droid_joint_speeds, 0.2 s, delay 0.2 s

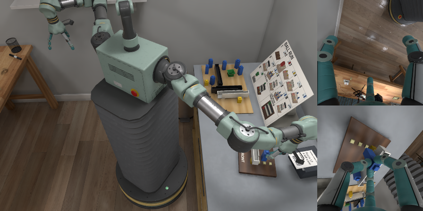R joints 107 112 -112 74 -129 127 -17, 102 -674 122, -17 34 -93, -41 83 38, 12, tips 0 -5 145, 16 9 146, -17 10 146. L joints 100 41 73 115 -61 -119 -28, 49 606 280, 0 0 -100, 0 -100 0, 142, tips 0 82 147, 71 -41 147, -71 -41 147. Torso joints 421. Base. Camera -608 -653 1170, 49 42 -77, 58 -81 -7

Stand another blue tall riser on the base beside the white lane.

[0.00, 0.00, -0.02, 0.00, 0.02, -0.03, 0.02, 1.00, 0.000, -0.008, 0.001, -0.005, 0.004, 0.000, 0.000, 0.000, 0.000, 0.00, 0.00, 0.00, 0.00, 0.00, 0.00, 0.00, 0.00, 0.000, 0.000, 0.000, 0.000, 0.000, 0.000, 0.000, 0.000, 0.000, 0.000, 0.000, 0.000, 0.00]
